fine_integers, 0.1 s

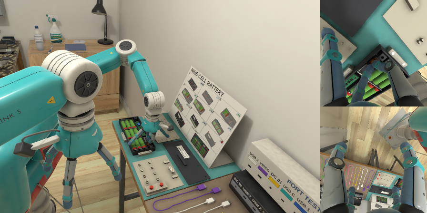R 345 -238 329, 0 0 -100, 0 100 0, 126, tips 0 -73 123, 72 0 123, 0 72 123, -72 0 123. L 461 219 35, 0 0 -100, 45 -89 -1, 0, tips 0 5 123, 90 0 114, 0 -7 123, -91 0 113. Base. Camera 484 -544 699, 1 85 -53, 99 6 11
34482,-23820,32882,2,-31394,3,12610,0,-7256,12322,7238,0,12328,0,7238,12328,-7239,0,12327,46111,21884,3483,-30514,-7278,48,0,0,518,12277,9011,0,11383,0,-680,12302,-9127,0,11290,0,0,0

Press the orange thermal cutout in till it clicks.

34461,-23809,32935,2,-31408,3,12610,0,-7253,12323,7235,0,12329,0,7235,12329,-7235,0,12329,46088,21899,4054,-30527,-7261,61,0,0,-2380,9685,8609,0,11682,0,3243,8147,-8627,0,11640,2,-2,3
